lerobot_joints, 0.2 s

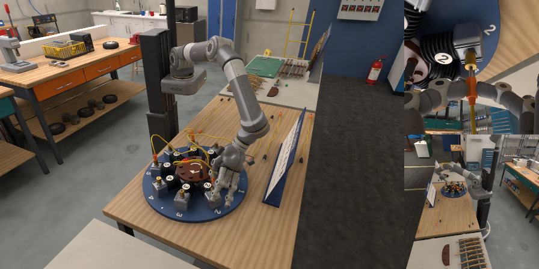R joints 40 66 -19 56 -37 75 0, 415 -630 979, -43 -30 -85, 49 -87 6, 8, tips 0 -17 158, 30 105 172, 0 15 161, -30 95 176. Torso joints 869. Base. Camera 571 -1275 1644, -25 79 -56, 96 29 0
{"j1.pos": 40.2, "j2.pos": 66.3, "j3.pos": -18.8, "j4.pos": 56.0, "j5.pos": -37.2, "j6.pos": 75.1, "j7.pos": 0.0, "grip.pos": 6, "thumb_x.pos": 0.0, "thumb_y.pos": -17.0, "thumb_z.pos": 157.8, "index_x.pos": 30.3, "index_y.pos": 105.4, "index_z.pos": 172.0, "middle_x.pos": 0.0, "middle_y.pos": 14.7, "middle_z.pos": 160.9, "ring_x.pos": -30.3, "ring_y.pos": 94.7, "ring_z.pos": 175.9, "t1.pos": 869.3, "forward.pos": 0.0, "left.pos": 0.0, "turn_left.pos": 0.0}

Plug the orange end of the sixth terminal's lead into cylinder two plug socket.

{"j1.pos": 40.2, "j2.pos": 66.8, "j3.pos": -18.7, "j4.pos": 55.9, "j5.pos": -37.1, "j6.pos": 74.8, "j7.pos": 0.3, "grip.pos": 0, "thumb_x.pos": 0.0, "thumb_y.pos": 6.3, "thumb_z.pos": 142.3, "index_x.pos": 30.3, "index_y.pos": 109.1, "index_z.pos": 169.5, "middle_x.pos": 0.0, "middle_y.pos": -24.3, "middle_z.pos": 125.9, "ring_x.pos": -30.3, "ring_y.pos": 95.4, "ring_z.pos": 176.0, "t1.pos": 869.3, "forward.pos": 0.0, "left.pos": 0.0, "turn_left.pos": 0.0}
